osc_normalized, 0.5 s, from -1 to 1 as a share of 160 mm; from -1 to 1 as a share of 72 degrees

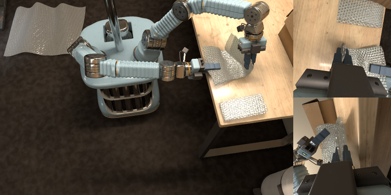R 396 435 889, 0 99 -15, 1 -15 -99, 9. L 430 554 935, 49 0 -87, 0 -100 -1, 8. Camera 950 89 1930, -40 2 -91, 14 99 -4

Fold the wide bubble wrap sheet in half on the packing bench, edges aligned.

[-0.020, 0.144, -0.049, -0.079, 0.001, -0.001, 0.89, 0.006, -0.037, 0.127, 0.001, -0.017, 0.003, 0.91]
